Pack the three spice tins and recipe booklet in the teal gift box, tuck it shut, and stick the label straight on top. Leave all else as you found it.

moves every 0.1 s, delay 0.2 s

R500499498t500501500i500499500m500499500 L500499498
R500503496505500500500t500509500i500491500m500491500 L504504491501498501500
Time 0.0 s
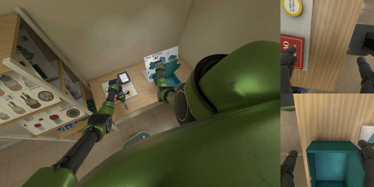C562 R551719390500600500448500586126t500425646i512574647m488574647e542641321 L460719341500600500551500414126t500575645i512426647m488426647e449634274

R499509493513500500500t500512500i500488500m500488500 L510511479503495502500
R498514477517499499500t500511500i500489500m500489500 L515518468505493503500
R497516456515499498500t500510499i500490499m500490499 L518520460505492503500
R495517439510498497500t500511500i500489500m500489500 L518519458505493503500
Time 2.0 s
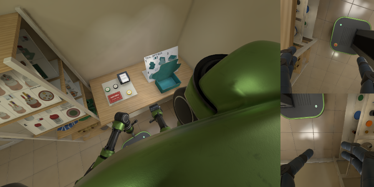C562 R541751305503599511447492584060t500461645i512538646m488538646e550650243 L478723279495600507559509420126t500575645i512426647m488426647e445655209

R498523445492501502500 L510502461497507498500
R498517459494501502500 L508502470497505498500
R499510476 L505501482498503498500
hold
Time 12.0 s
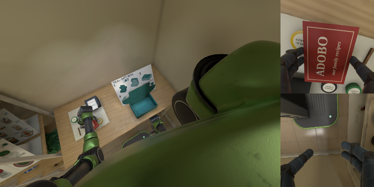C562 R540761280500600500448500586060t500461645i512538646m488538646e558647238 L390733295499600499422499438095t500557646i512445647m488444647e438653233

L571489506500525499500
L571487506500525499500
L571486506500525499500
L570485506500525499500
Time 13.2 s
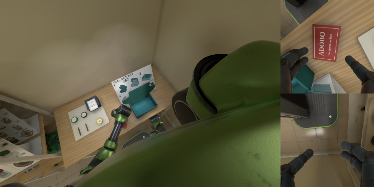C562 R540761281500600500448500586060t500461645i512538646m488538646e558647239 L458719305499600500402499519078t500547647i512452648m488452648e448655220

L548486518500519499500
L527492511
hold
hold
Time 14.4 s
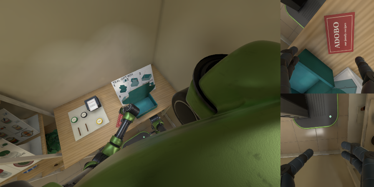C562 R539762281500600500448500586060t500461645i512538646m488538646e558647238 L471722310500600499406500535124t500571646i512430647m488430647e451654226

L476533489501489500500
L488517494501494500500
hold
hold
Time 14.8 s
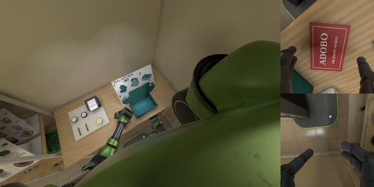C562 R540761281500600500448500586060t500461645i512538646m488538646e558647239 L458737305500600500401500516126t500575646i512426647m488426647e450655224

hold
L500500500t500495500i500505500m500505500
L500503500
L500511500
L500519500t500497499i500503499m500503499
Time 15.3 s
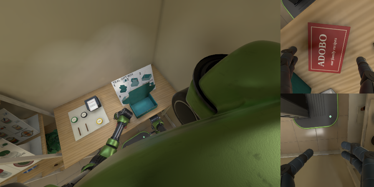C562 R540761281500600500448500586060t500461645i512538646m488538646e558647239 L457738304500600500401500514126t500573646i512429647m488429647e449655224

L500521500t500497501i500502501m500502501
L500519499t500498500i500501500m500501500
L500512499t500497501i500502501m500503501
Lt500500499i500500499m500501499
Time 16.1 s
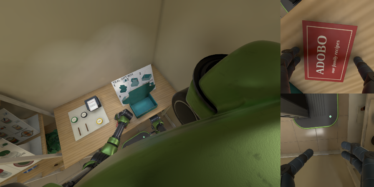C562 R540761281500600500448500586060t500461645i512538646m488538646e558647239 L457746305500600500401500514117t500567646i512433647m488433647e450654227

Lt500499501i500503501m500503501
Lt500501500i500501500m500501500
Lt500498500i500503500m500503500
Lt500497500i500504500
Li500504501
Lt500496501i500505501m500504501
Lt500496501m500505501
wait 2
L499501498t500498501i500503501m500502501
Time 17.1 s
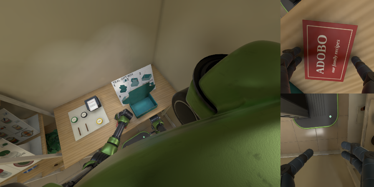C562 R540761281500600500448500586060t500461645i512538646m488538646e558647239 L457746305500600500401500514108t500562647i512437647m488437647e450654227

L499500498t500504501i500497501m500497501
L499496498t500511499i500493500m500491500
L499491498t500512499i500492500m500489499
L500486499t500511498i500492499
L500483499t500505499
L500483499t500501500
L500486499t500499500
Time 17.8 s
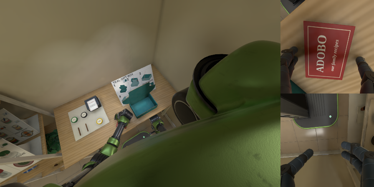C562 R540761281500600500448500586060t500461645i512538646m488538646e558647238 L457743304500600500401500514126t500574646i512428647m488427647e450654226

L500491499
hold
L500498500
hold
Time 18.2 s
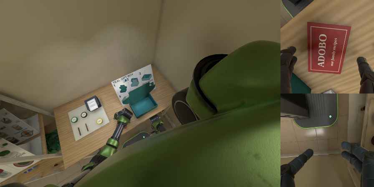C562 R540761281500600500448500586060t500461645i512538646m488538646e558647239 L457739304500600500401500514126t500575646i512425646m488426646e450655224

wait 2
Lt500496500i500505500m500505500
Lt500495500
Lt500495500i500505500m500505500
L500501499t500499500i500501500m500501500
Lt500496501i500503501m500504501
Lt500498500i500502500m500502500
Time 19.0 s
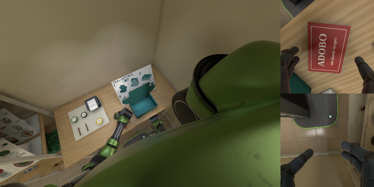C562 R540761281500600500448500586060t500461645i512538646m488538646e558647239 L457738304500600500401500514122t500570646i512431647m488431647e450655224

Lt500497501i500502501m500503501
Lt500495501i500504501m500504501
L500501500t500501499i500500499m500499499
L500509500
L500518500t500503499i500498499
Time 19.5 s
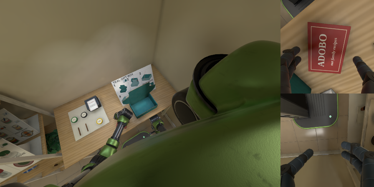C562 R540761281500600500448500586060t500461645i512538646m488538646e558647239 L457739304500600500401500514113t500565647i512434648m488435648e450655224

L499521499m500499500
L499519499
L500512499
hold
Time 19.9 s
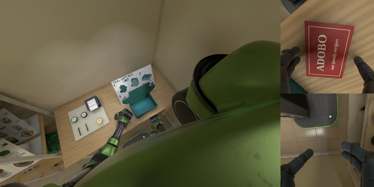C562 R540761281500600500448500586060t500461645i512538646m488538646e558647239 L457743304500600500401500514118t500568646i512433647m488433646e450654226

L500502499
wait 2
Lt500495500i500505500m500505500
hold
Lt500495500i500505500
Lt500495500i500506500m500506500
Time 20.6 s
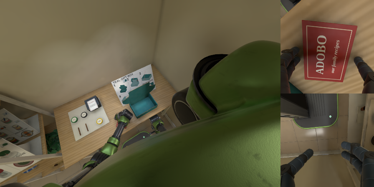C562 R540761281500600500448500586060t500461645i512538646m488538646e558647239 L457746305500600500401500514118t500568646i512433646m488433647e450654227

Lt500495500i500506500m500506500
Lt500495500i500507500m500506500
Lt500495500i500507501m500507501
Lt500494500i500507501m500507501
Lt500494500i500508501m500507501
Lt500494501
Lt500498501i500502501m500502501
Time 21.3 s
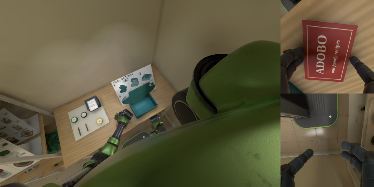C562 R540761281500600500448500586060t500461645i512538646m488538646e558647239 L457746305501600500401501514099t500557645i512441646m488441646e450654227

Lt500495501i500504501m500504501
Lt500493501i500506501m500506501
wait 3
L500500499
L500497499
L500494499
L500491499
L500488499
L500486499
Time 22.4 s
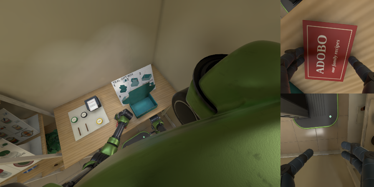C562 R540761281500600500448500586060t500461645i512538646m488538646e558647239 L457745304500600500401500514096t500555646i512443646m488443646e450654227

L500482499
L499480499
L499479499
L500480499
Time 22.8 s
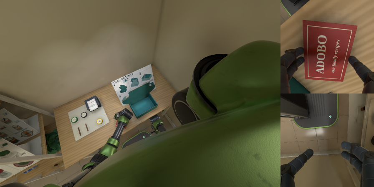C562 R540761281500600500448500586060t500461645i512538646m488538646e558647239 L457742304500600500401500514096t500556646i512443646m488443646e450655225

L500485500
hold
hold
hold
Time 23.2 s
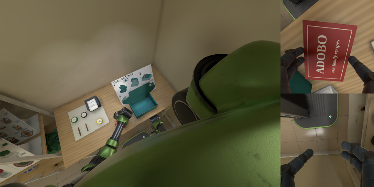C562 R540761281500600500448500586060t500461645i512538646m488538646e558647239 L457734304500600500401500514096t500556646i512443646m488443646e449655223

L500500499
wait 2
L512483502500507500500
L524466505500514499500
L535454508500520499500
L540453511500522499500
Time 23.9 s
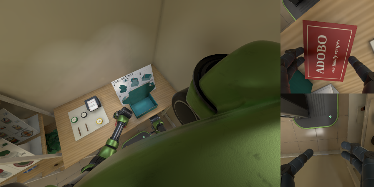C562 R540761281500600500448500586060t500461645i512538646m488538646e558647239 L457733304500600500401500515096t500556646i512443646m488443646e449655223

L545460517500522499500
L549468524500521499500
L551475529499520499500
L552479532499520499500
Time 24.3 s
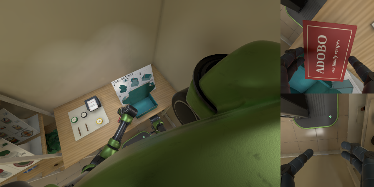C562 R540761281500600500448500586060t500461645i512538646m488538646e558647239 L470718308501600500408501538096t500556646i512443646m488443646e450655223

L551477532499520499500
L550474530500520499500
L547470525500520499500
L541470520500518499500
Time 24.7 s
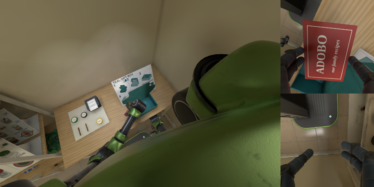C562 R540761281500600500448500586060t500461645i512538646m488538646e558647238 L487711318501600499419502558096t500556646i512443646m488443646e457653234

L527478512500513499500
L514487506
hold
hold
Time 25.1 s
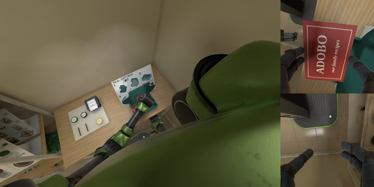C562 R540761280500600500448500586060t500461645i512538646m488538646e558647238 L500702325501600498431502573096t500556646i512443646m488443646e464650242

hold
hold
L499500499
hold
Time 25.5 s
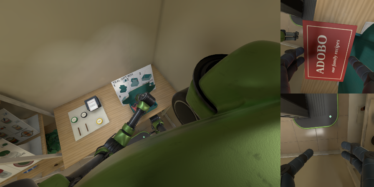C562 R540761281500600500448500586060t500461645i512538646m488538646e558647238 L502701326502600498434503575096t500556646i512443646m488443646e465649243

L498500499
L498500499
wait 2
L499500499
R500505499e500505500 L500504499e500505500
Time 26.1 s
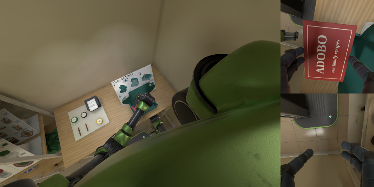C562 R540761281500600500448500586060t500461645i512538646m488538646e558647238 L502701326502600498434503575096t500556646i512443646m488443646e464649242

R500513499e500513500 L500513499e500513500
R500523499e500522501 L500522499e500521500
R499530499e499527503 L499530499e500526499
R499531499e499528503 L499531499e500527499
R499529499e499528502 L499529499e500527499
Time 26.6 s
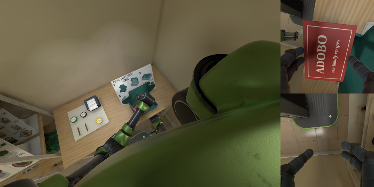C562 R540762281500600500448500586060t500461645i512538646m488538646e558647239 L502701327502600498434503575096t500556646i512443646m488443646e464649243

R500526499e500527500 L500526499e500527500
R500522499e501526497 L500521499e500527500
Re502519496 L500513499e500521500
hold
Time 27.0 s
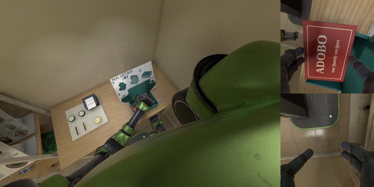C562 R539763280500600500448500586060t500461645i512538646m488538646e558648239 L502703326502600498434503575096t500556646i512443646m488443646e464649242

R500501499
hold
hold
hold
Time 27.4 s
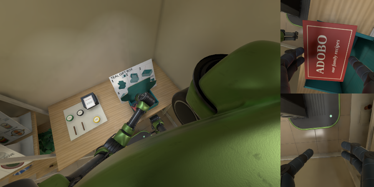C562 R540761280500600500448500586060t500461645i512538646m488538646e558647238 L502701327502600498434503575096t500556646i512443646m488443646e464649242

L507501512501506501500
L514502525502511501500
L519504534502514502500
L518505533502514501500
L512505523502510501500
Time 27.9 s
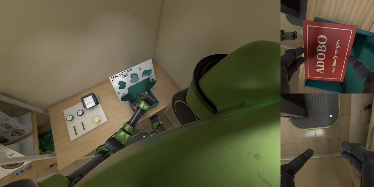C562 R540761281500600500448500586060t500461645i512538646m488538646e558647239 L504701330501600499438502578096t500556646i512443646m488443646e466648245

hold
L501500503501502500500
hold
L500499499
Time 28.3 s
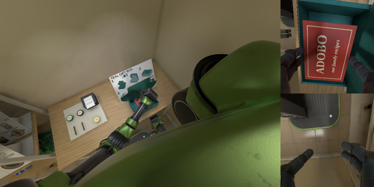C562 R539761280500600500448500586060t500461645i512538646m488538646e558647238 L508703338500600500448500585096t500556646i512443646m488443646e470645251

hold
L500507499
L499519500
L498532500
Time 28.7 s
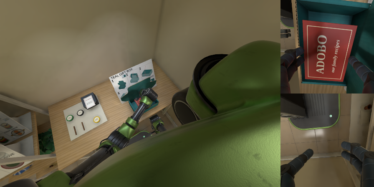C562 R540761280500600500448500586060t500461645i512538646m488538646e558647238 L508703339500600500449499586096t500556646i512443646m488443646e470645252

L498540500500499500500
L499543499
L499543498
L500538498
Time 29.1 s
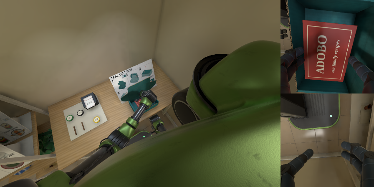C562 R540761280500600500448500586060t500461645i512538646m488538646e558647238 L508711339499600500449500586096t500556646i512443646m488443646e471644252

L499530499
L500521499
hold
hold
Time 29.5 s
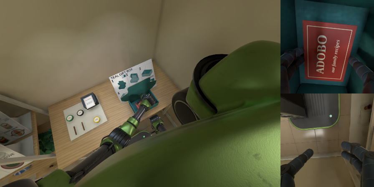C562 R540761280500600500448500586060t500461645i512538646m488538646e558647238 L508725339499600500448500585096t500556646i512443646m488443646e473642255

hold
L499500498
hold
Lt500496500i500505501m500504501
Lt500499500i500502500m500501500
L499499499t500501500i500499500m500499500
